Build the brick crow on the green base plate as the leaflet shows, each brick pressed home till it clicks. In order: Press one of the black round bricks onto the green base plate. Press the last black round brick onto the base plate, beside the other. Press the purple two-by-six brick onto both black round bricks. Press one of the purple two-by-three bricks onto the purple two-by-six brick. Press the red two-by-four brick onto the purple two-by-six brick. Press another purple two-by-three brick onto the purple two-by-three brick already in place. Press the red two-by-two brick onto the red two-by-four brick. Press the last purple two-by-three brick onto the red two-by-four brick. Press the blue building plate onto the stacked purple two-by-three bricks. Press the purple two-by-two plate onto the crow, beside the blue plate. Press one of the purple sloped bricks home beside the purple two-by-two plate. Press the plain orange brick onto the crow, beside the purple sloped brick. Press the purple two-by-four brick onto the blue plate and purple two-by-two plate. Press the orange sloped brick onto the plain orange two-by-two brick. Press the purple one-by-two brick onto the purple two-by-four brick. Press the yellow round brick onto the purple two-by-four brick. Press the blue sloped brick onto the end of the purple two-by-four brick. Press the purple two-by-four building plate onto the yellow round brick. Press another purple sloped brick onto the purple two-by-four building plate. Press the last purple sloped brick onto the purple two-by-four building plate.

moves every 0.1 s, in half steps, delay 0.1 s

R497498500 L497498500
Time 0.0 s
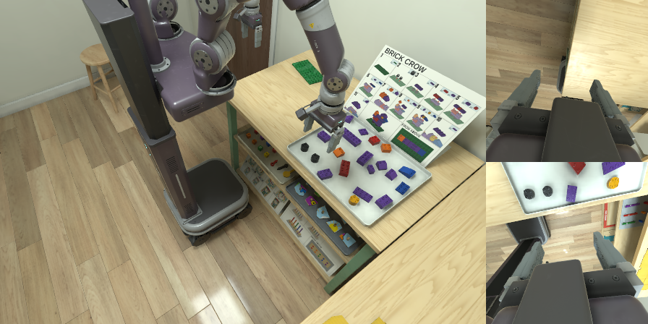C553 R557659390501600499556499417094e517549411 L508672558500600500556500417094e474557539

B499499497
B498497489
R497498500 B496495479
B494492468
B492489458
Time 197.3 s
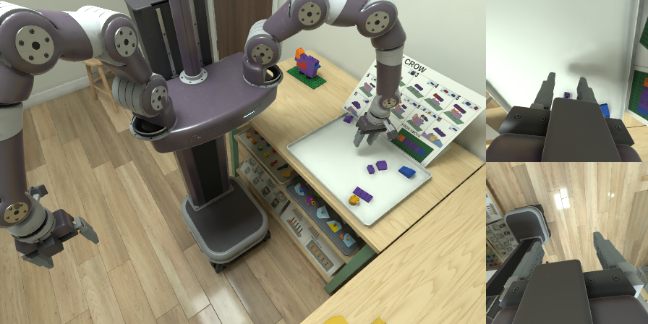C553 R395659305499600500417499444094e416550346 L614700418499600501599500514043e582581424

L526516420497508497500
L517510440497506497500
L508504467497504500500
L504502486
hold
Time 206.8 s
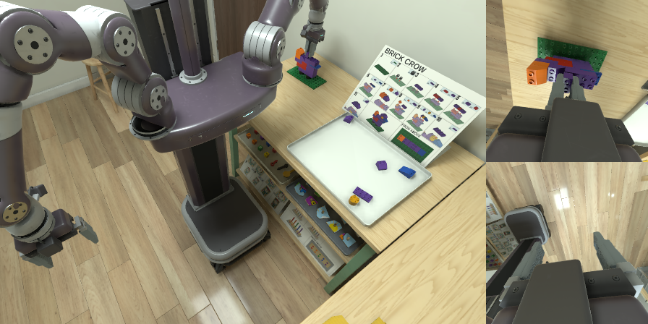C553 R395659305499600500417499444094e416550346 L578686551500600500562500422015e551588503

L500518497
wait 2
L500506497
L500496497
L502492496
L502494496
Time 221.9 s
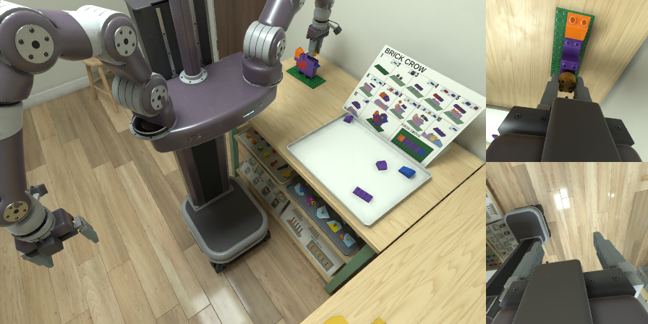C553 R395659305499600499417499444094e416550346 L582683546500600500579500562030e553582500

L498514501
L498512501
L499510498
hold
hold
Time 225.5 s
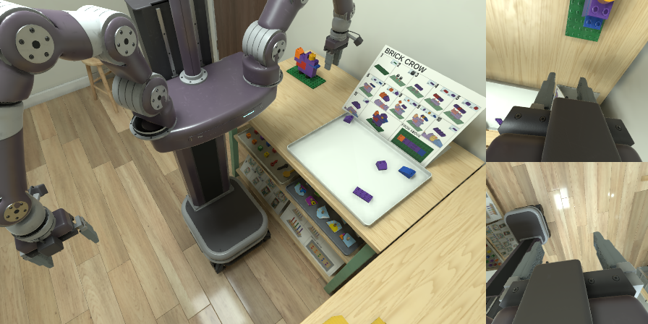C553 R395659305499600499417499444094e416550346 L598679513503600496579500561042e562570483

L550500393493500495500
L550502396495500497500
L550504396495500497500
L549510394493500495500
L550516396493502495500
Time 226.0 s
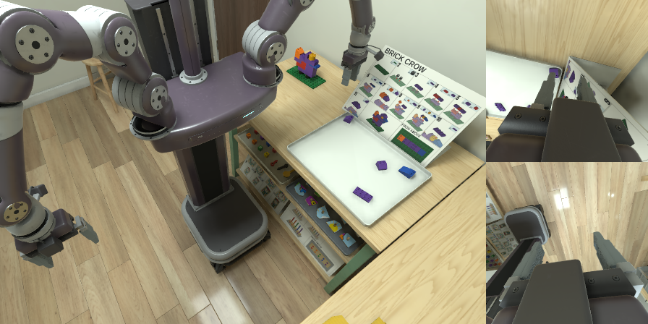C553 R395659305499600499417499444094e416550346 L610679488506600493579500562042e570568469

L549522397493502495500
L550524399
L550526399495500497500
L550528399493500495500
L549528397495500494500
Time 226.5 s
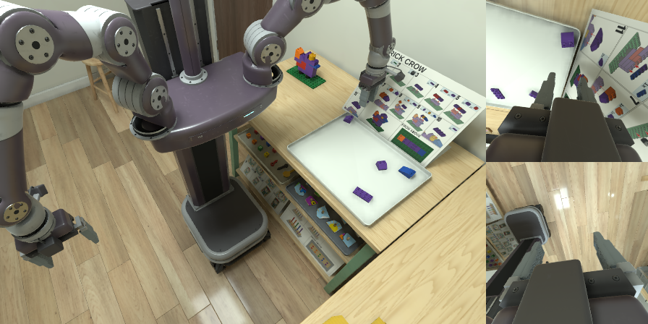C553 R395659305499600499417499444094e416550346 L624685459508599488579500561042e579572455

L550528399495500494500
L550528399495500494500
L550528399493500495500
L547528399493500495500
L549526400495500494500
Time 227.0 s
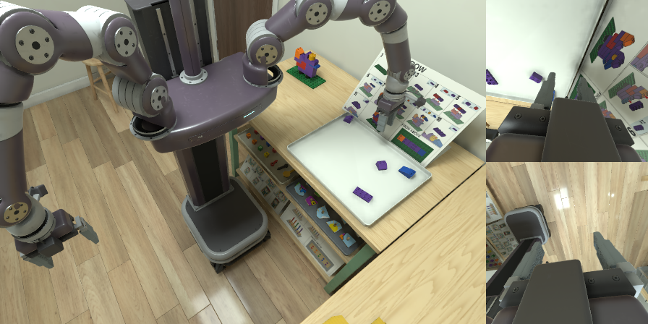C553 R395659305499600500417499444094e416550346 L636693432512598484579500561042e586582440

L549526400495500494500
L549528400495500494500
L547528401493500495500
L544526407
L537520423496500495500
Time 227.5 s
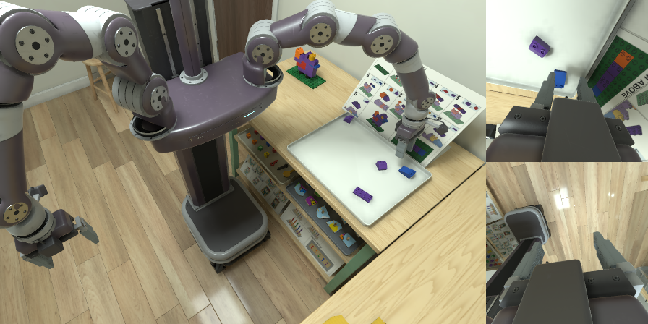C553 R395659305499600500417499444094e416550346 L649700405515597480579500561042e590597425

L527514445
L516506470
L505502488497500497500
hold
hold
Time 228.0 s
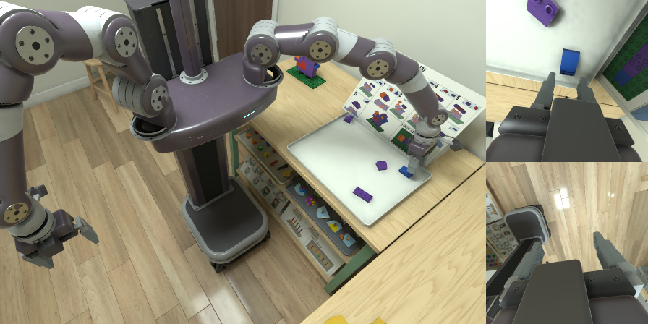C553 R395659305499600500417499444094e416550346 L655704393516596479579500561042e591608419

hold
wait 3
L497498503
hold
hold
hold
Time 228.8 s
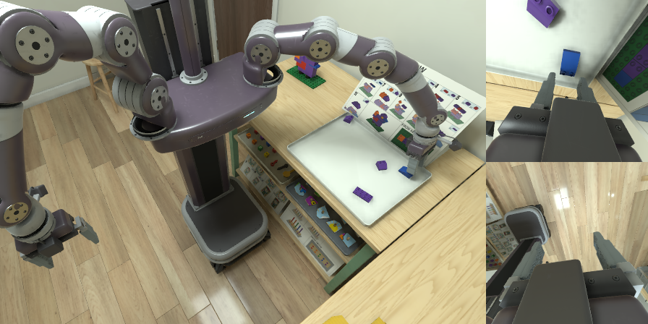C553 R395659305499600500417499444094e416550346 L655704393517596478579500561042e591607419

L500512503
L498526501500498500500
L498532501
L498530501
L498526501
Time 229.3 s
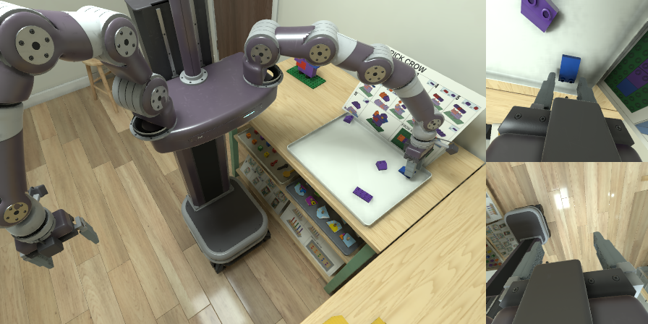C553 R395659305499600500417499444094e416550346 L655708393517596479579500562042e591612419

L498518501
L498508501
hold
hold
L498498501500500500460
L498498501500500500460
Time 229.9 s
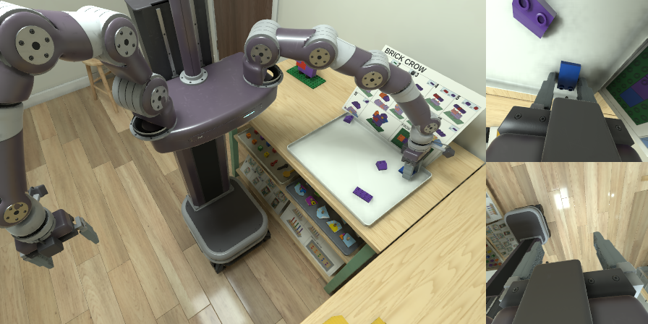C553 R395659305499600500417499444094e416550346 L655713393517596479578500562042e591617419

L498498501500500500466
hold
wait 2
L498476501
L495454507500504500500
L484444530504518499500
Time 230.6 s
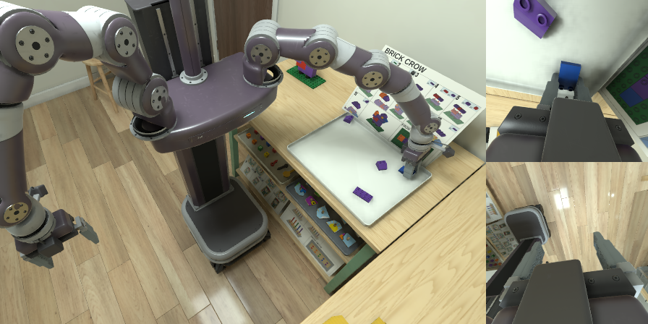C553 R395659305499600500417499444094e416550346 L655712393517596479578500562031e591615419

L472448559510534497500
L461456581515548495500
L453466593517554498500
L450472598517558498500
L450472601516560500500
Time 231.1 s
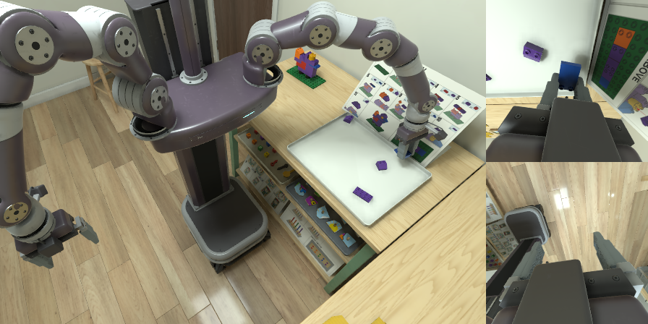C553 R395659305499600500417499444094e416550346 L648700409515597482594492534031e590596427

L450472601517560501500
L450474601517560501500
L450474601515560503500
L450474601513560502500
L451474600513560502500
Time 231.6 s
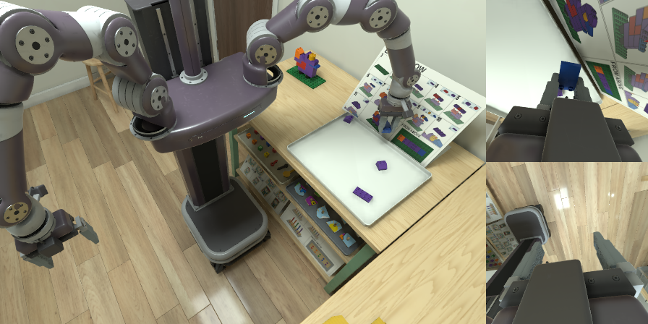C553 R395659305499600500417499444094e416550346 L635693435508599490597490479031e586583440

L451474600512560505500
L451472600512560505500
L450474601511560506500
L450476601511562506500
L450476601511562509500
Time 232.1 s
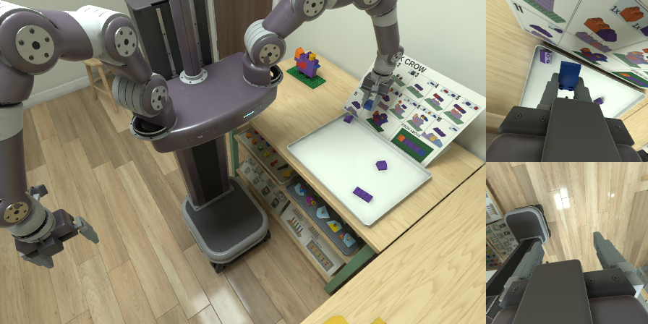C553 R395659305499600500417499444094e416550346 L624687458503600496576495435031e580574453

L453478601511560509500
L451480603508560509500
L451482603508562509500
L451484603508562512500
L450488601506562513500
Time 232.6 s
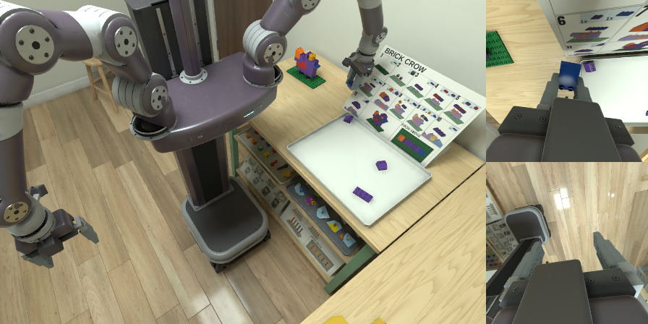C553 R395659305499600499417499444094e416550346 L611681487496600505525505403031e573570466

L450490601506562513500
L451490603506562513500
L450490604505562515500
L450492604503562516500
L451490603504560517500
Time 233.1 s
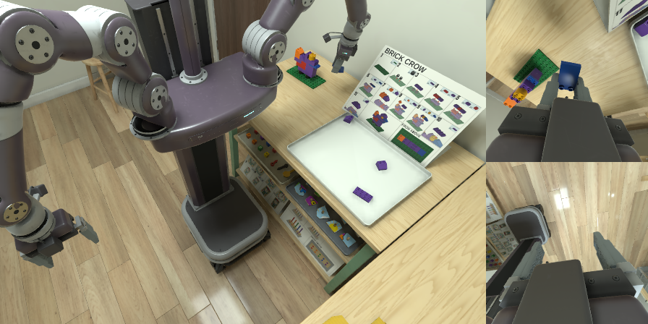C553 R395659305499600499417499444094e416550346 L598679514490599512469509405031e567571478

L453492599503558519500
L456494593502556517500
L463500577502546514500
L473506555501532510500
L485506529502518506500
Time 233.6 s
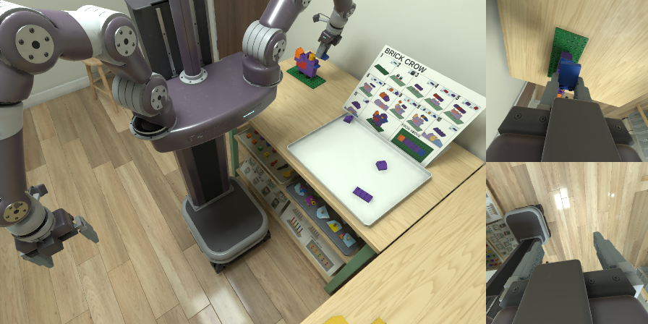C553 R395659305499600499417499444094e416550346 L587678539484597520427501432031e562575489

hold
L500498500
hold
hold
hold
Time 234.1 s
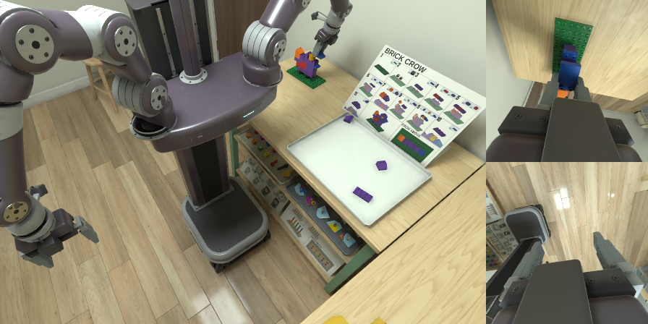C553 R395659305499600499417499444094e416550346 L585679542483596522422500438031e561577491

hold
hold
L500498497
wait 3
L502508496
L503516492
L502520493
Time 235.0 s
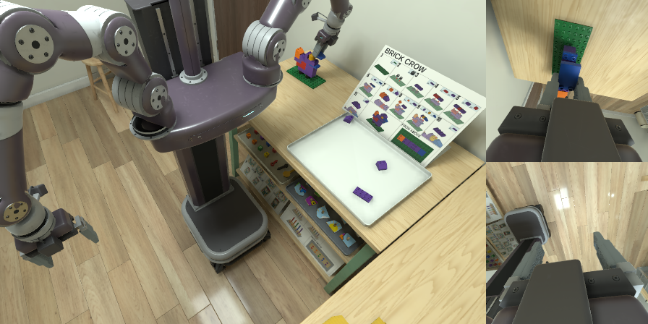C553 R395659305499600499417499444094e416550346 L585680542483596522422500438031e562577491

L500522497
L498520501
L498516501
L497512500
L499510498
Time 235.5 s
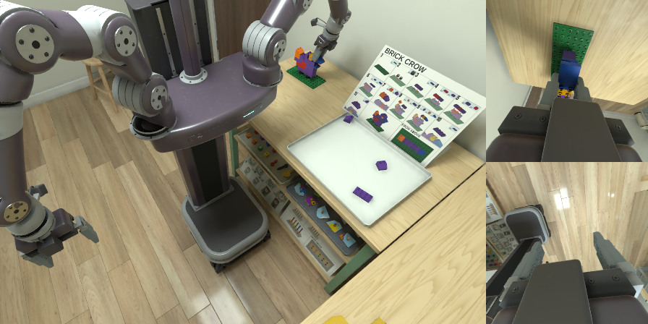C553 R395659305499600499417499444094e416550346 L586685542483596522422500438031e563581492

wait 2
L500502500
L498502501
hold
L498504501
L500508500
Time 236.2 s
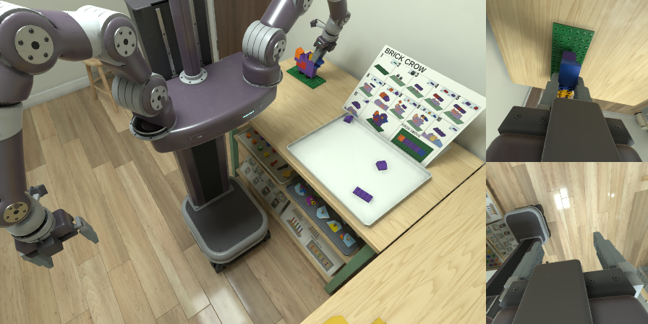C553 R395659305499600499417499444094e416550346 L585686542483596522422500438031e563582492

L500510500
L500512500
L499510498
hold
hold
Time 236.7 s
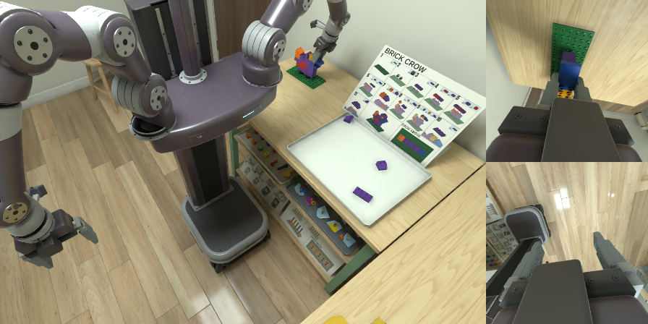C553 R395659305499600500417499444094e416550346 L585687542483596522422500438031e563583492

L499506498
L499502498
L499500498
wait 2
L500500497500500500512
hold
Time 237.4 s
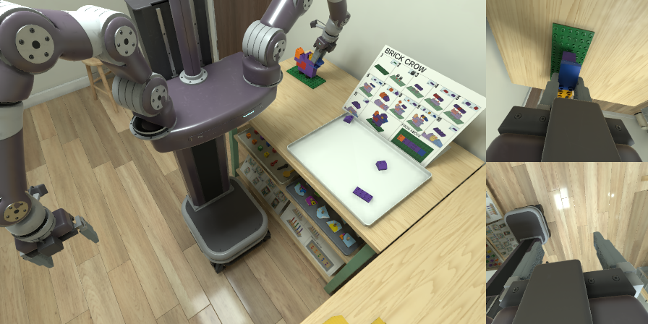C553 R395659305499600499417499444094e416550346 L585687542483596522422500438031e563583492

hold
L500498500
hold
hold
L499476498
L501454492
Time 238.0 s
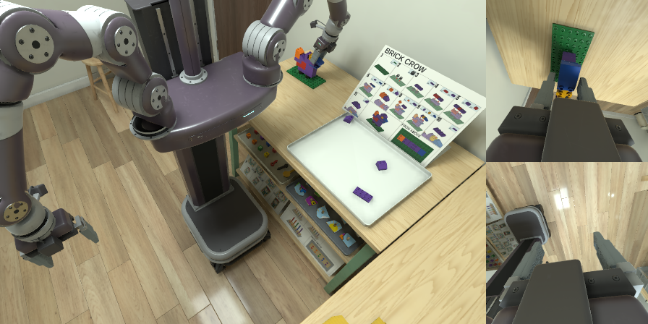C553 R395659305499600499417499444094e416550346 L585687542483596522422500438043e563583492

L504450462499500498500
L507464428496500498500
L511482403496498498500
L514496390495496497500
L514508385495496497500
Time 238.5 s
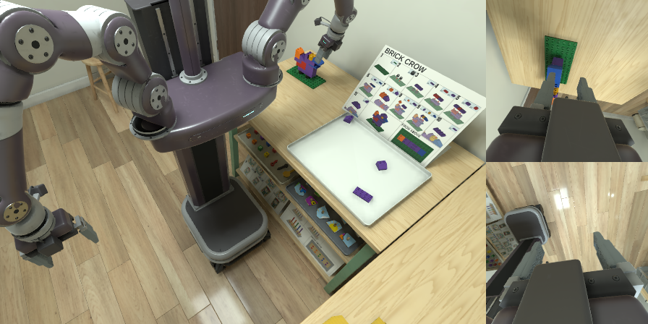C553 R395659305499600499417499444094e416550346 L587678529484597521422501438043e563571484

L513512386495498497500
L511514385495498497500
L513514383495496497500
L513516383495496497500
L511516385493498495500
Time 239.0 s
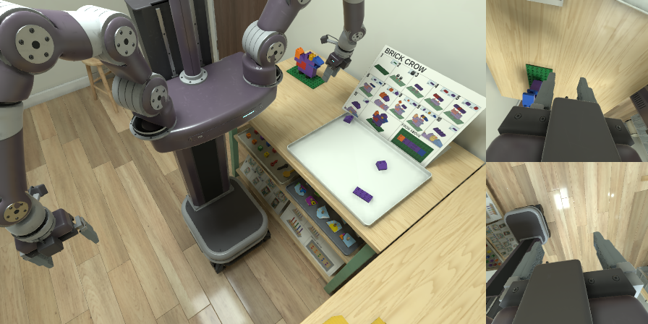C553 R395659305499600499417499444094e416550346 L591681496487598517424501435043e567566470

L513514386493498495500
L513514386493496495500
L513516386495496497500
L513516386495498497500
L513518386493498495500
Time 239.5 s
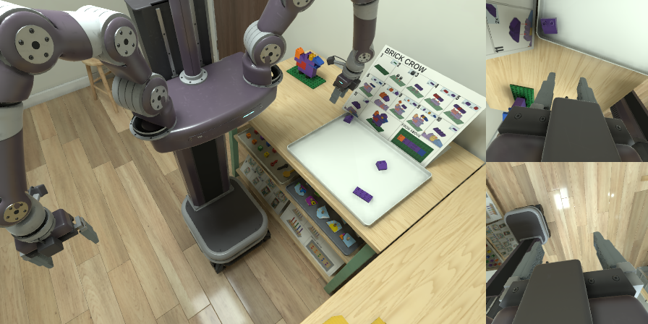C553 R395659305499600499417499444094e416550346 L594685466490599513425502433043e571565453

L514520388493496495500
L513522386493496495500
L513522386492498497500
L514524388492498497500
L514524388495498497500
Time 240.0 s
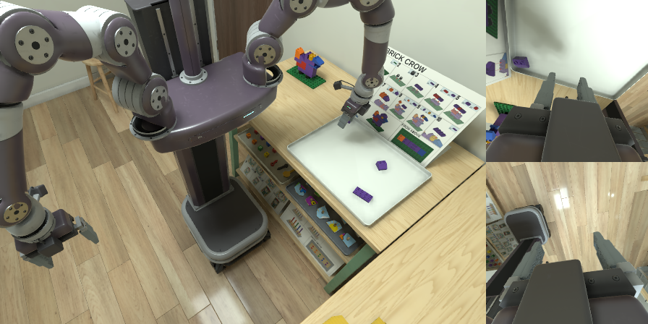C553 R395659305499600500417499444094e416550346 L598691436493599509427501432043e575569435

L513524389495498497500
L514522388493496495500
L514522388493496495500
L514522388493498495500
L513524389493498495500
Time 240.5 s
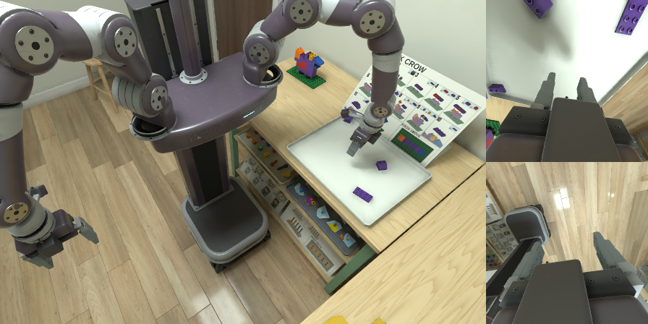C553 R395659305499600500417499444094e416550346 L601697407496600506429502430043e576576416

L513524389492498497500
L514522390492496497500
L513520396
L510516417495498497500
L506512439
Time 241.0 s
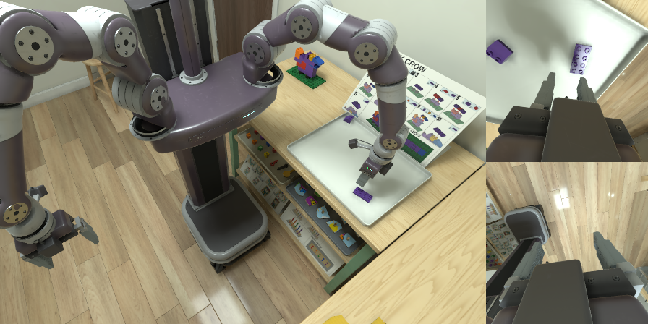C553 R395659305499600500417499444094e416550346 L604703379499600502431501428043e574586400

L503506466
L502502487
hold
hold
hold
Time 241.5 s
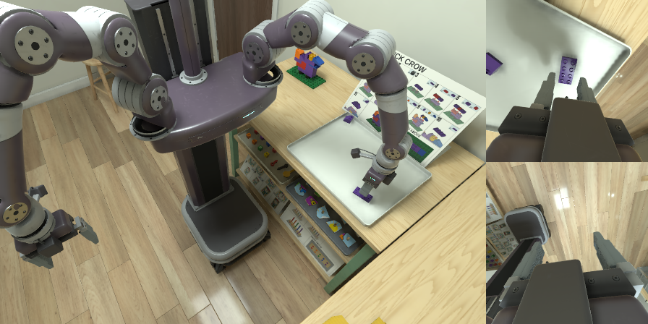C553 R395659305499600500417499444094e416550346 L605704372500600500431500428043e573589395

hold
hold
hold
L498498504
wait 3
L500514500499498498500
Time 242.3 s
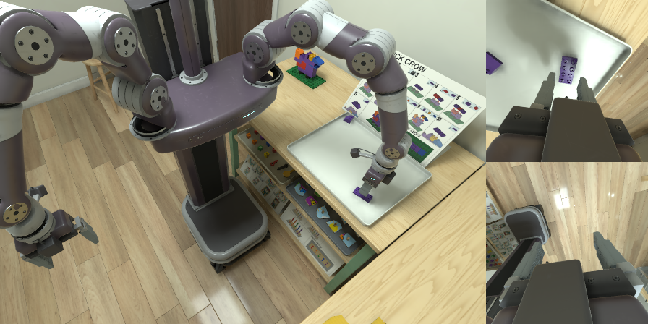C553 R395659305499600500417499444094e416550346 L605704373500600500431500428043e573589396

L500530500
L498538501
L498536501
L498528501
L500520503
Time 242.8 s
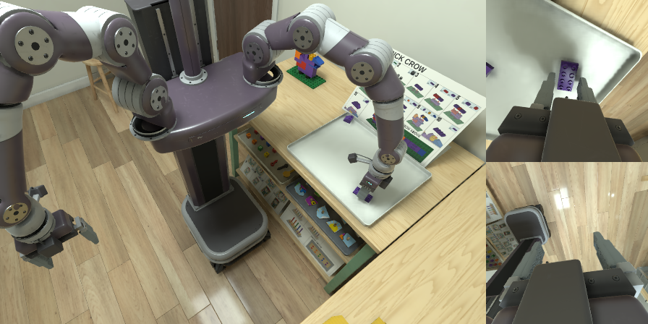C553 R395659305499600500417499444094e416550346 L605710372500600500431500427043e574596395

L500510503
hold
hold
L500498500500500500460
L500498500500500500460
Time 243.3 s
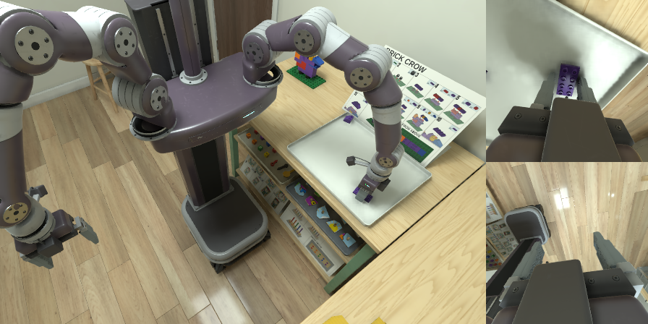C553 R395659305499600500417499444094e416550346 L605714372500600500431500427043e575598395

L498500501500500500465
hold
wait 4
L500476503
L499454508
L496444535
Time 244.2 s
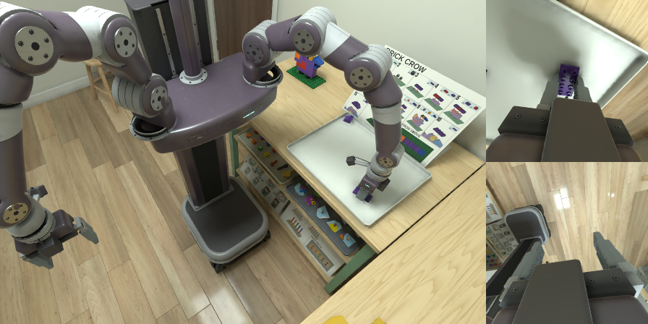C553 R395659305499600500417499444094e416550346 L605713372500600500431500427031e574597395

L490448564501502502500
L486458588
L485468602501502502500
L485474611500502500500
L485474611
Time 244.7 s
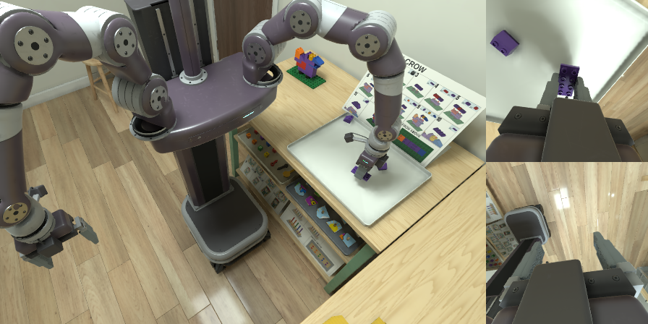C553 R395659305499600500417499444094e416550346 L603702387500600500431500428031e575582405

L483474609501504502500
L483474609
L482476611503502500500
L485476611503502500500
L485474611
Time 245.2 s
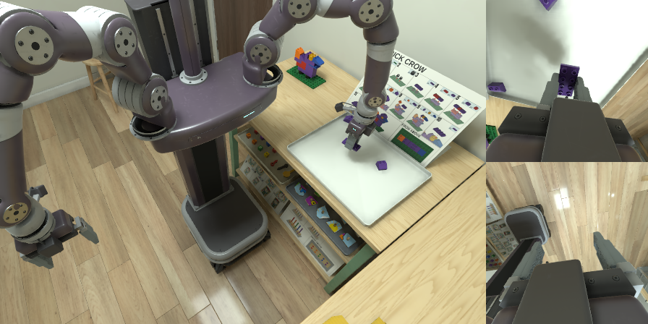C553 R395659305499600500417499444094e416550346 L599694418500600499429500430031e575572424

L485474611501502502500
L483474609501504502500
L483476609
L483476609503502500500
L485476611503502500500
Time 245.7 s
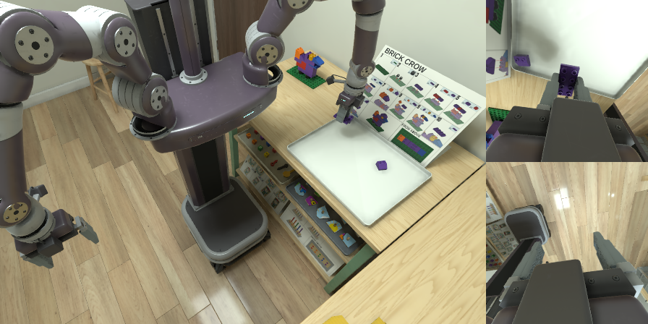C553 R395659305499600500417499444094e416550346 L595688447500600499427499431031e571565445

L485478611503504500500
L485480611
L486480612503502500500
L484480614501502502500
L483482612501504502500
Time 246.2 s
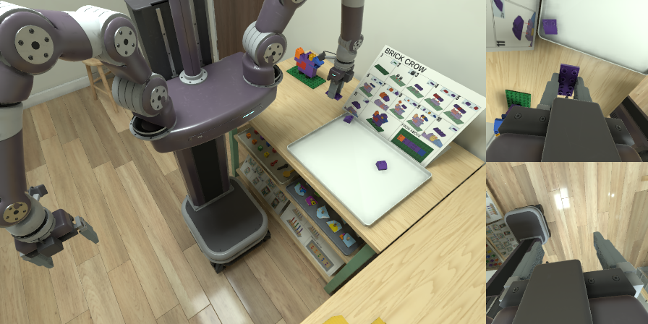C553 R395659305499600500417499444094e416550346 L591682475501600499426500433031e565562463

L485482611
L485484611503502500500
L483486612503502500500
L484488614
L484494614503504500500
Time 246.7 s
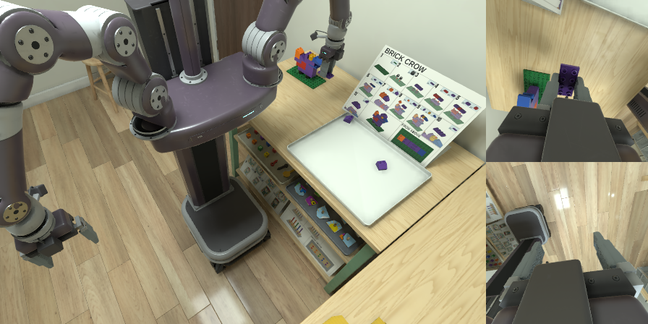C553 R395659305499600500417499444094e416550346 L587678504500600499424500435031e558563478

L484500614
L485504611
L485506608503502500500
L485506602
L488508584502502499500
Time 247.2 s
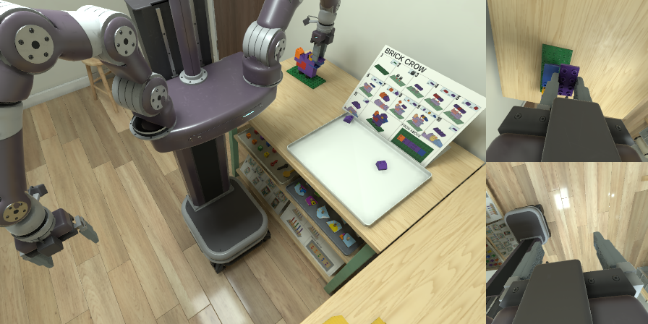C553 R395659305499600499417499444094e416550346 L583678533500600499423499437031e554573493

L491508560502502499500
L496506532
hold
L502500499
L500500497
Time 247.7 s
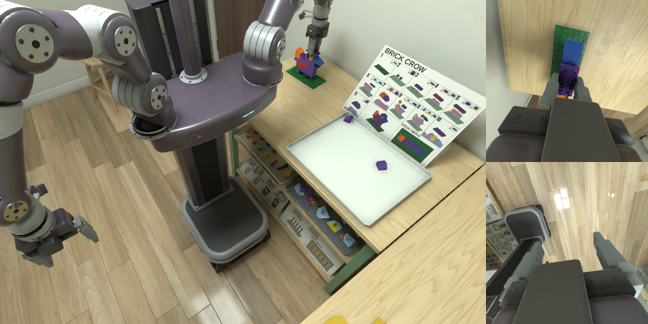C553 R395659305499600499417499444094e416550346 L581680547500600500422500438031e552581500

hold
hold
hold
hold
L502498496
L500498494
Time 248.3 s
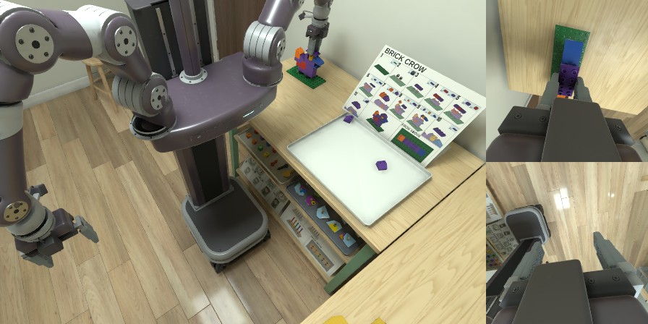C553 R395659305499600499417499444094e416550346 L581680547500600500422500438031e552581500

hold
L500498497
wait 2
L500504500
L500510500
L500512497
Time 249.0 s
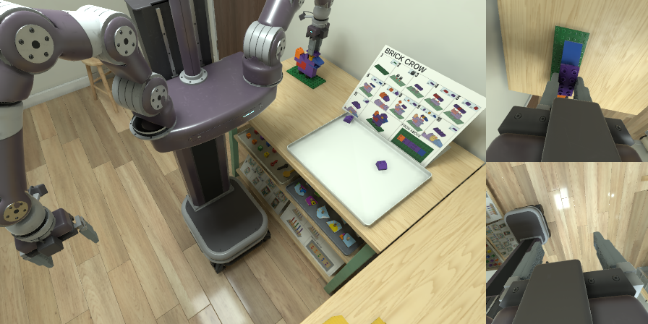C553 R395659305499600499417499444094e416550346 L582680547500600500422500438031e552581500

L500510497
hold
hold
hold
L499498498
L499494498
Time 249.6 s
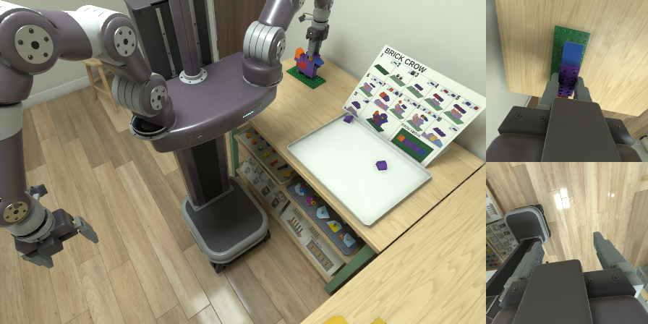C553 R395659305499600499417499444094e416550346 L582682547500600500422500438031e553583500

L500494500
hold
L499504498
L500512497
L500520497
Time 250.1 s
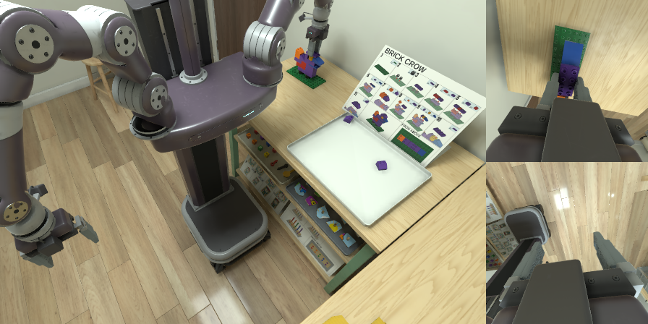C553 R395659305499600499417499444094e416550346 L582682547500600500422500438031e553582500

L500526497
L500528497
hold
hold
L500510497
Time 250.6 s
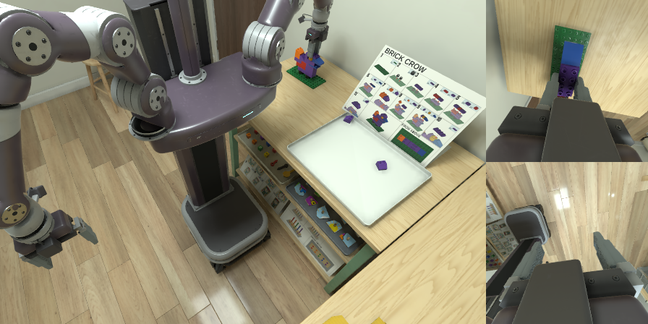C553 R395660305500600500417499444094e416550346 L582683547501600501422501438031e553584500

L500500497
L500498497
hold
hold
L499498496500500500512
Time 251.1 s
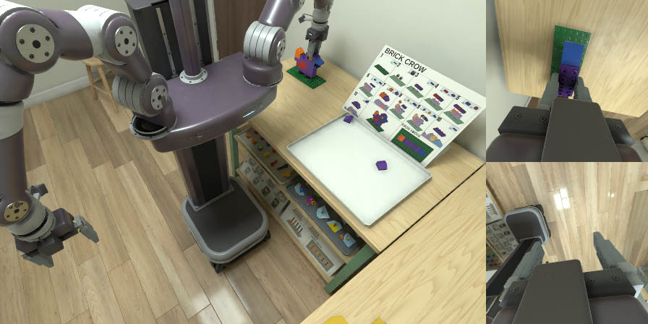C553 R395659305499600499417499444094e416550346 L582683547501600500422501438031e553583500

hold
hold
hold
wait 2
L502478496500502500500
L505460485
